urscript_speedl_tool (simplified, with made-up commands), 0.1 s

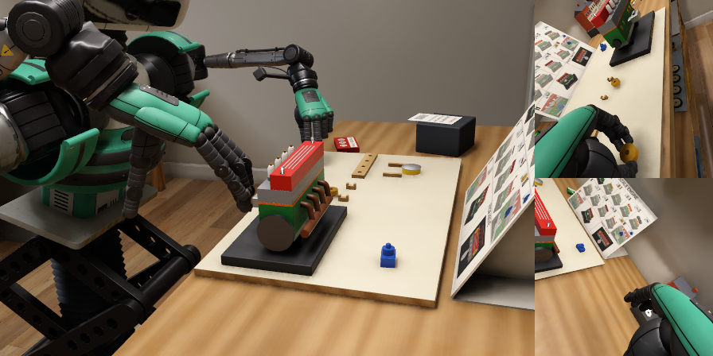R -99 229 583, 1 100 0, 99 -1 16, 96, tips 15 -12 123, 21 106 124, 4 106 125, -13 107 122, -28 104 102. L 74 402 1317, 0 100 -1, -25 1 97, 18, tips 15 -30 124, 24 -64 125, 6 -62 125, -10 -40 63, -21 -39 57. Base. Camera 1256, -2 34 94, 100 6 0

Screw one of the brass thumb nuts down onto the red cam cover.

right: speedl(in_tool([0.000, 0.000, 0.000, 0.00, 0.00, 0.00]), a=5)
right: rq_move(0)
right: set_thumb([0.000, 0.000, 0.000])
right: set_index([0.000, 0.000, 0.000])
right: set_middle([0.000, 0.000, 0.000])
right: set_ring([0.000, 0.000, 0.000])
right: set_little([0.000, 0.000, 0.000])
left: speedl(in_tool([0.082, -0.196, -0.099, -0.01, -0.01, -0.74]), a=5)
left: rq_move(246)
left: set_thumb([0.000, 0.000, 0.000])
left: set_index([0.000, 0.000, 0.000])
left: set_middle([-0.004, 0.010, -0.002])
left: set_ring([0.000, 0.000, 0.000])
left: set_little([0.000, -0.005, -0.011])
set_base([0.000, 0.000, 0.00])
